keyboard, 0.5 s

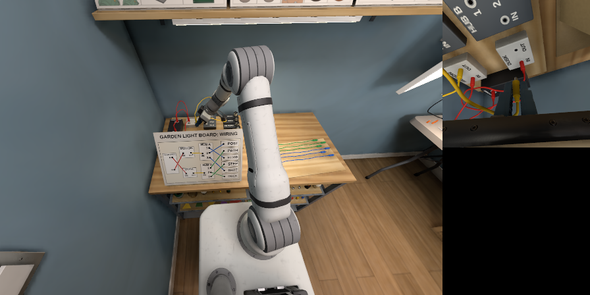R -137 608 625, -60 80 3, -19 -11 -98, 11. Base. Camera 772, 0 80 59, 100 0 0

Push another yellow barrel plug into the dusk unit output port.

> a20 f53 s11 i4 l4 x11
